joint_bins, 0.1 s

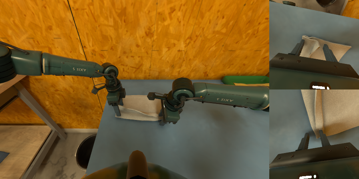R joints 82 44 -93 120 -105 77 -10, 400 -119 823, 13 13 -98, 99 -5 13, 36. L joints 103 26 -118 92 -68 64 -36, 459 85 821, -12 -14 -98, 99 -5 -11, 65. Torso joints 309. Base. Camera 113 2 1246, 76 2 -65, 2 -100 0

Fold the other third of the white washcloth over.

128 128 128 128 128 128 128 82 129 129 127 131 126 127 130 163 128 128 128 128
